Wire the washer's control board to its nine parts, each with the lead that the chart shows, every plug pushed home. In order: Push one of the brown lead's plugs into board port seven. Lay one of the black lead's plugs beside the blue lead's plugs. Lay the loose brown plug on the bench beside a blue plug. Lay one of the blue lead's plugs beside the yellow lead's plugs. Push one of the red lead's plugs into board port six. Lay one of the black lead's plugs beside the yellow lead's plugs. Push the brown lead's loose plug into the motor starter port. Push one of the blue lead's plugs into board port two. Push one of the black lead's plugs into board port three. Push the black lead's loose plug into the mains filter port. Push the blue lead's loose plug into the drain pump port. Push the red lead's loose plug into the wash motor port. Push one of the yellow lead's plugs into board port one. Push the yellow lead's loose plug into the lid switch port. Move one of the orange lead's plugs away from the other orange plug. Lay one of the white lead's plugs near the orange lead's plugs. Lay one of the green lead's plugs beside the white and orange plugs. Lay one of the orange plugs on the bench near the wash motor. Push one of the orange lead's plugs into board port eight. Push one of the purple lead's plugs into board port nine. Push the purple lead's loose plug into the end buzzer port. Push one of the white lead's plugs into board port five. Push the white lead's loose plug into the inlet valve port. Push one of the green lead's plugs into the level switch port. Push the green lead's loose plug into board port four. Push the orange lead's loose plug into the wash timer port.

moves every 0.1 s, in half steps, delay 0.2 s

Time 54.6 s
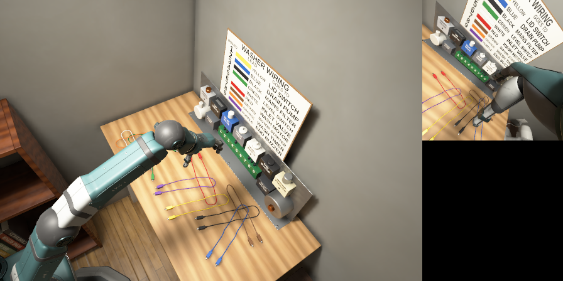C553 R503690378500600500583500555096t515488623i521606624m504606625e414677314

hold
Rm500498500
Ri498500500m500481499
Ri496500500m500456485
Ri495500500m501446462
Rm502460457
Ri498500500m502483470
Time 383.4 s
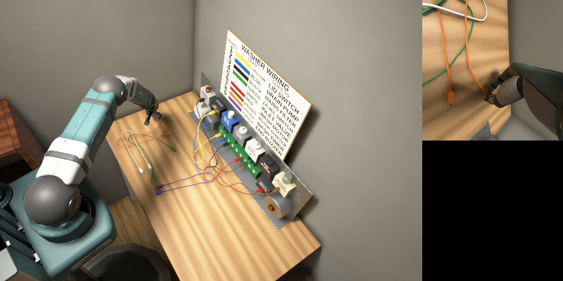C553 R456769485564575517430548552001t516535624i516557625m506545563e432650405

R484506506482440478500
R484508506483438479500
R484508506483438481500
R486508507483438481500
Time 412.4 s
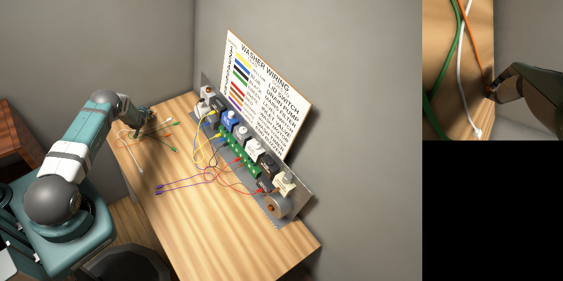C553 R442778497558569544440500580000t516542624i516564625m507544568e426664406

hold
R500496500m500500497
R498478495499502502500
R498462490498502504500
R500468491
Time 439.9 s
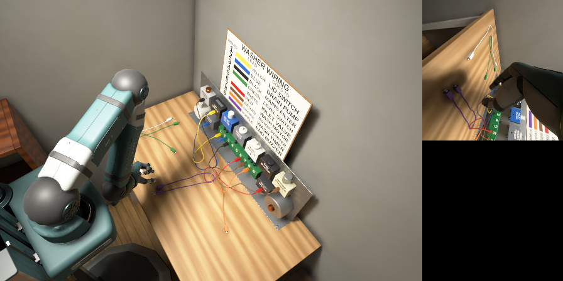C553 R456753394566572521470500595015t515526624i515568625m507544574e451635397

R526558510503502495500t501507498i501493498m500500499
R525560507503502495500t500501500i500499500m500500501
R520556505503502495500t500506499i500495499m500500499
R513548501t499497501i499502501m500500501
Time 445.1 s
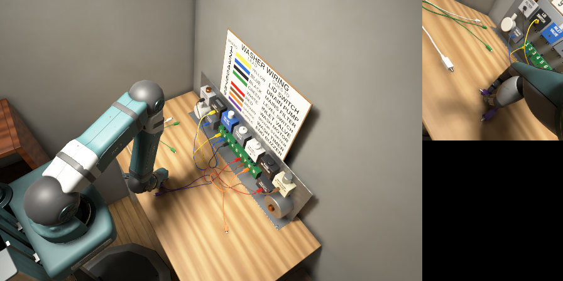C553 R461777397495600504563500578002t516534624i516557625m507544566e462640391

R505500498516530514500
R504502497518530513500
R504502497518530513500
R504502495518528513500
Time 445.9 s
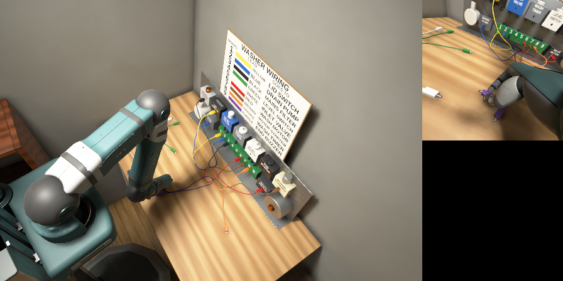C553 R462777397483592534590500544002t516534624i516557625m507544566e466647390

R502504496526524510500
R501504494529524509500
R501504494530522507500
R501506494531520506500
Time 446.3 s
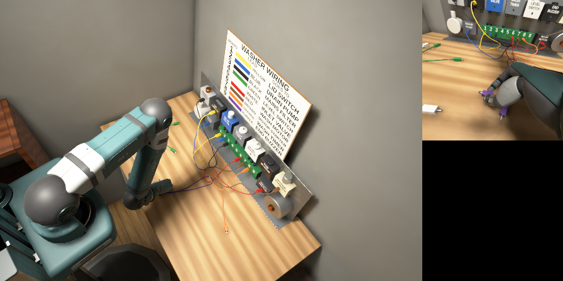C553 R463777397484583554596500527002t516534624i516557626m507544566e468655390

R502506496531518504500
R500506496531516504500
R502506496527512504500
R499508497521508503500
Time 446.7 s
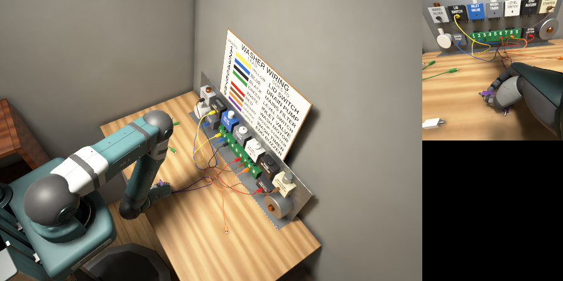C553 R463778397491566574599500513002t516534624i516557626m507544566e468670388

R501508498511504501500
R501506498504502500500
hold
hold
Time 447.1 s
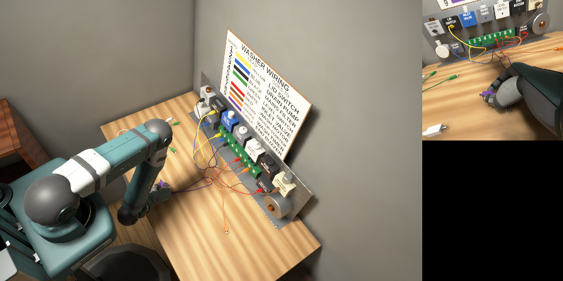C553 R463779397493559581600500508001t516534624i516557626m507544566e467675387

hold
Rt499510497i501490496m500500501
Rt501518494i503481492
R500498500t501524491i504476489m500500499
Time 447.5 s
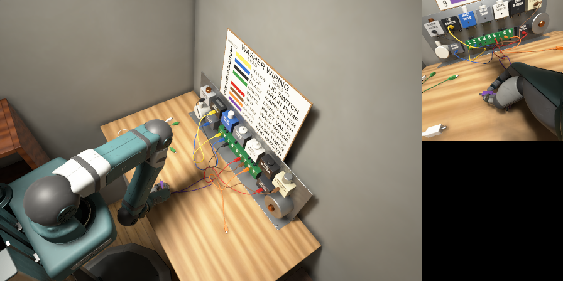C553 R463779397493558581600500508001t516535624i517557626m507544566e467676387

R502480501499500502500m500501498
R508456502500504504500t501521492i503479490m500500497
R519432502501510512500t502520493i503479491m500501498
R528414502502516519500
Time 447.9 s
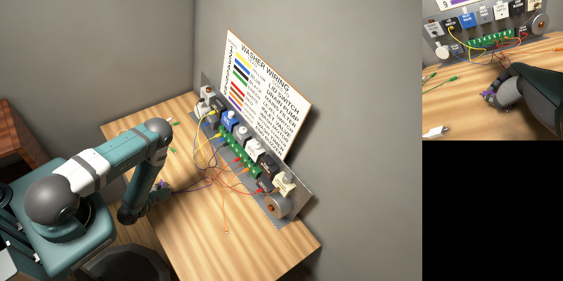C553 R463776397493559581600501508000t515536624i516557625m507545565e467674387

R534402503505520522500t503521491i504478490
R539398503506522525500t503523490i502475488
R547402500507526528500t504523490
R559410497508532530500i504476488
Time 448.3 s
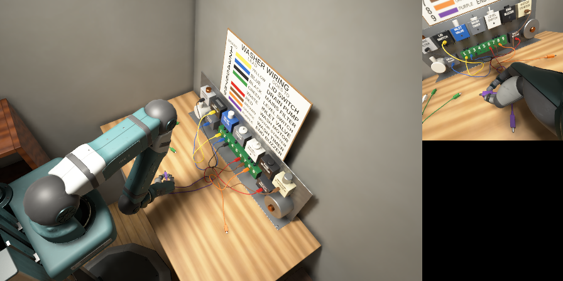C553 R470755397495555583598517494000t514536624i517556625m507545563e472646385

R576426489508540535500m500500499
R587442484509544537500
R596460479509548537500
R604476476512552536500
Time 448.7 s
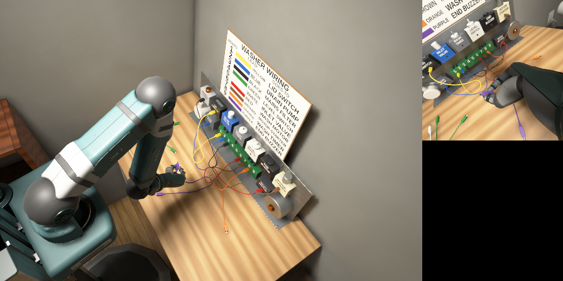C553 R485739396506550586586541470000t514536624i516556625m507545563e472618373

R608488473511552534500
R610496472511550534500
R609508474510548531500
R607522475509544528500
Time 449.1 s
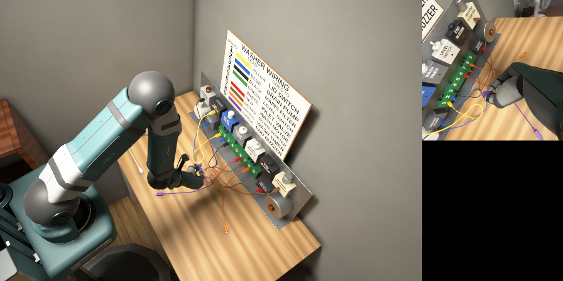C553 R508735391526546585557564448000t515536624i516556625m507545562e473606360

R600540481507536523500
R595552490506528516500
R583554502504518511500
R575550511501512507500
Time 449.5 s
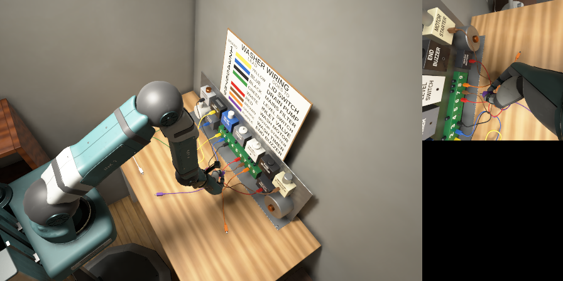C553 R529743389540547579530575440000t515536624i516556625m507545562e480612356

R568544521
R564544528
R563542532500500500500
R556540531t503524490i504475488
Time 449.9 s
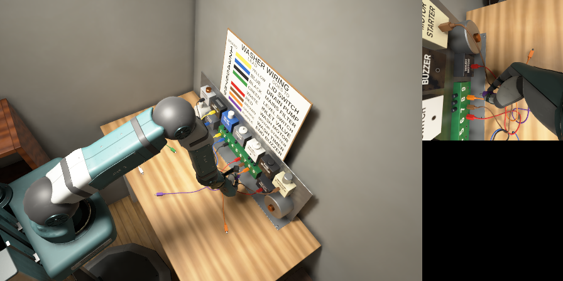C553 R544753393543548577524576440000t515536624i516556625m507545562e486624358

R544536525
R528532515
R518530509
R511526505
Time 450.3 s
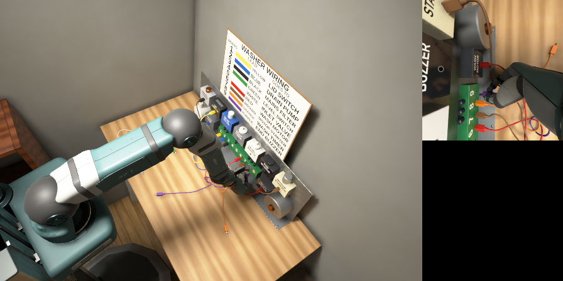C553 R553760398542548577524576440000t514536624i518556625m507545562e488633360

R505516503
hold
hold
hold
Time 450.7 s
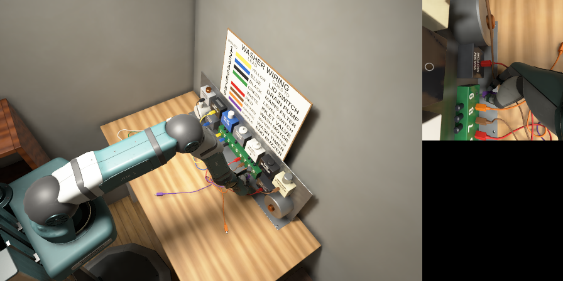C553 R555764399542548577524576440000t514536624i518556625m507545562e490639360

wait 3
R499498502499504506500
R500498504499508511500
R502498505500506509500
R502500505
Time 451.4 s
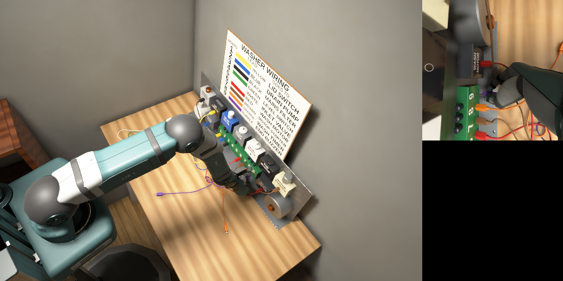C553 R555764399542548577522576439000t514536624i518556625m507545562e490638360

R505500504
R505500504
R506500505
R506500505
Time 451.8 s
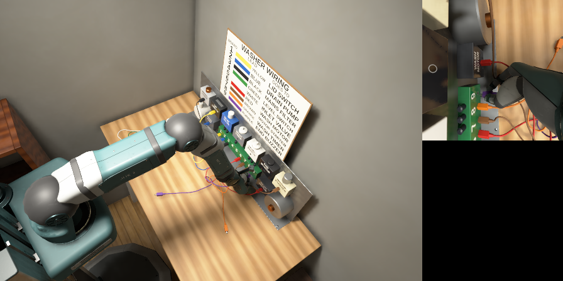C553 R555764400542550576518577439000t514536624i518556625m507545562e489638361

R508498506
R509498509
R513498510
R514496513
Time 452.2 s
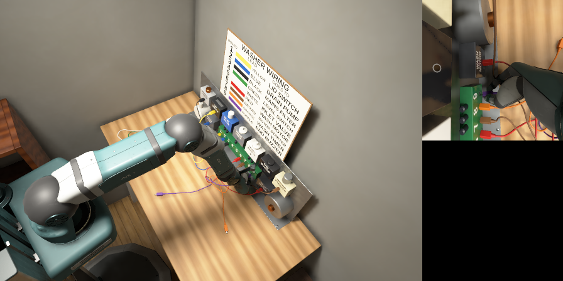C553 R556764401542550575517577439000t513536623i518556625m507545562e490639361

R516496514
R516498514
R514498513
R515498511501500498500
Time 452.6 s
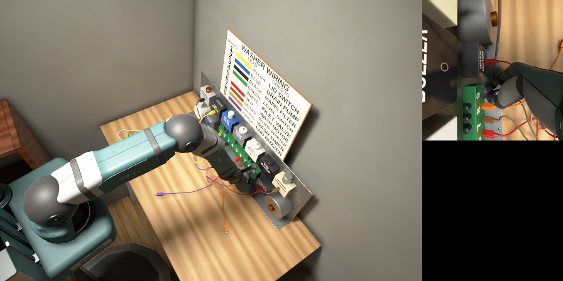C553 R557764402542550576517577439000t507538622i519556625m507545562e489639361

hold
R510500507
hold
hold
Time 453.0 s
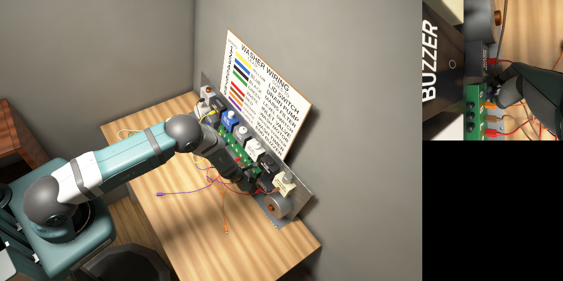C553 R558763403542550576518577439000t503541620i519554625m507545562e489640362

hold
hold
hold
hold
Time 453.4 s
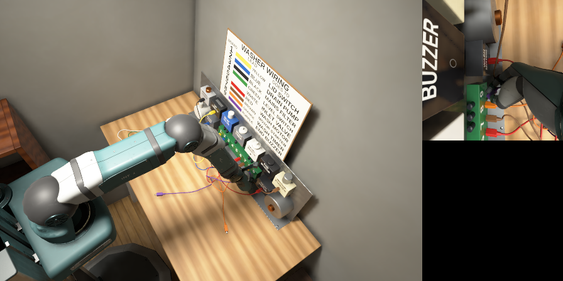C553 R558763404542550576518577439000t502541620i519553625m507545562e489640362

hold
hold
hold
hold
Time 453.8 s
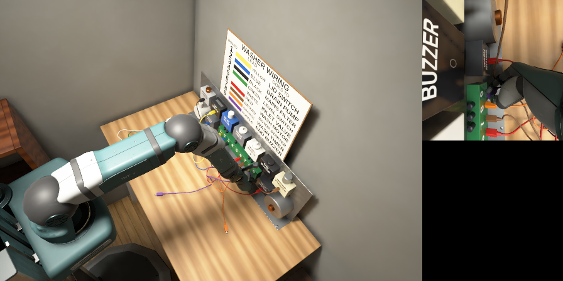C553 R558763404542550576518577439000t502541620i519552624m507545562e489640362

R508502502500500500500t512514495i501487493
R504500500t508509497i501494497
hold
Rt505491506i497513507m500498512
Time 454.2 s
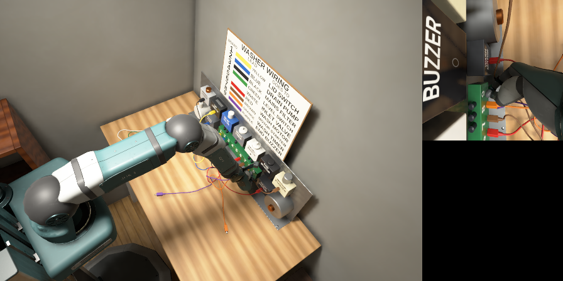C553 R559763404542550576518577439000t510550618i519538618m507545562e489640362

Rt506486506i497517508m500499509
R492498494t506485505i496521507
R481496484i497521505m499500504
R466492478i497515503
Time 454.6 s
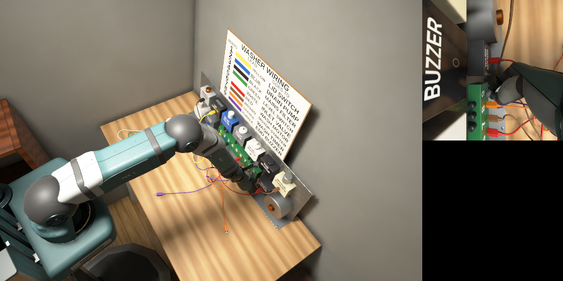C553 R559763404542550576518577439000t508544622i518543622m507544571e489639362

R457486473t503496501m500500502
R445478466500502500500t501490500i499508500
R433468460
R421462461500500500500i500506500
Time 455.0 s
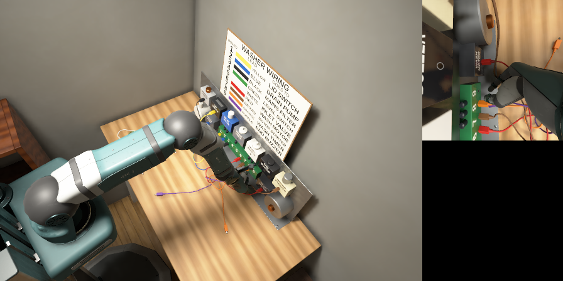C553 R552761399542550576518577439003t515534624i516560625m506544574e488632360

R413462468500498500500
R409468492500492500500
R407478518500486500500
R413488545500482500500
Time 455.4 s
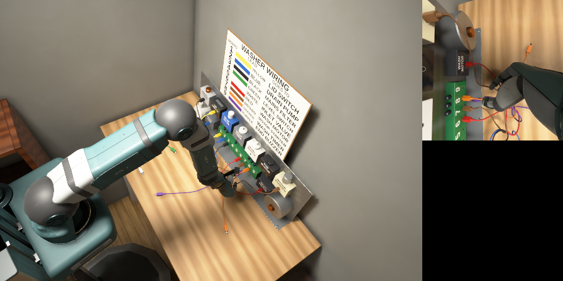C553 R537754392542550576518577439015t515526624i515567625m506544574e485623359

R420496562500478500500
R426500567499478502500
R433500563499480502500
R447500552500484500500
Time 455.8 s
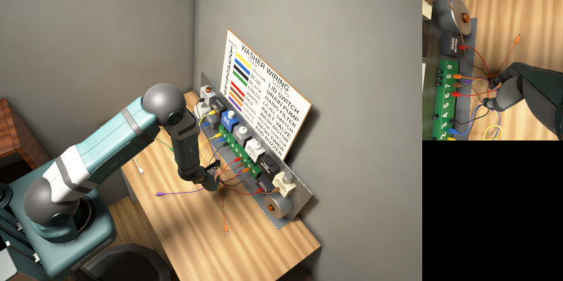C553 R519751399533550580525577442015t515526624i515567625m506544574e478617365

R462500539500488500500
R478500523500492500500
R491500509
R496500503
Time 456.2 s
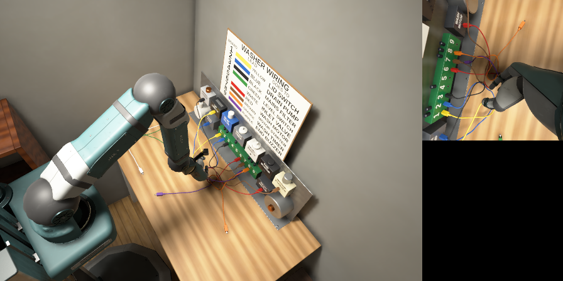C553 R507751410522550583532577445015t515526624i515567625m506544574e472617373

hold
hold
hold
hold
